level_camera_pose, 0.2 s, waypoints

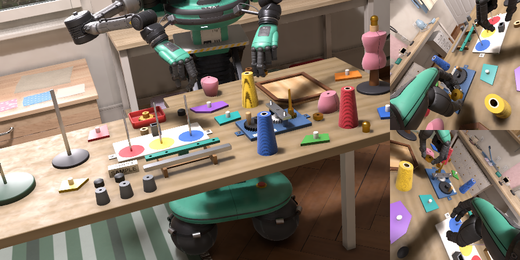R -110 530 1481, 0 100 0, 78 0 -63, 30, tips 15 24 125, 24 69 125, 6 69 126, -10 40 66, -22 39 60. L 129 535 1513, -1 100 0, 36 0 93, 21, tips 15 -28 124, 24 -63 125, 6 -65 125, -11 -43 56, -22 -42 51. Camera 671, -6 42 91, 99 14 0
R472633620500600500578500437030t500500500i500500500m500500500r500500500l500500500 L532634628499600500536500593021t500500500i500500500m500500500r500500500l500500500

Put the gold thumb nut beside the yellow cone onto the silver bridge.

L533634626499600500508500600006t502488497i499507498m500506498
